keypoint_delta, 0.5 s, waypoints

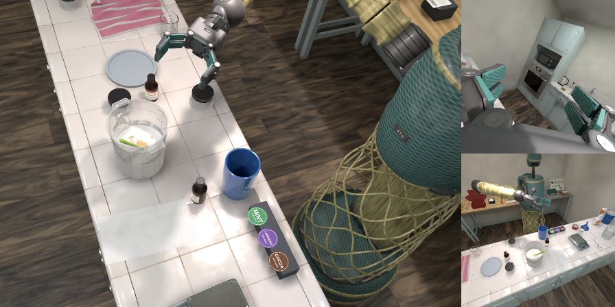R -19 810 765, -49 6 -87, -87 -15 47, 112. Camera 1359, 10 83 55, 99 -12 0

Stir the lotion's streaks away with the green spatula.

R406507473403569540464547609
